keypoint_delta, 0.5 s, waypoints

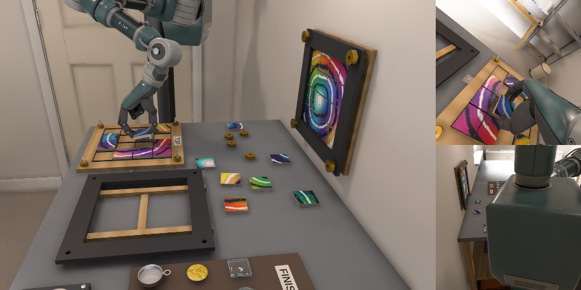R -203 390 842, 15 99 1, -98 15 -13, 43, tips 15 18 124, 24 77 125, 7 77 125, -10 43 56, -22 42 51. Base. Camera 452, 1 46 89, 100 -2 0

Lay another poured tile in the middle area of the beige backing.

R499517498485503499514499502t502514498i499492499m500494499r500500500l500500500 B500500500
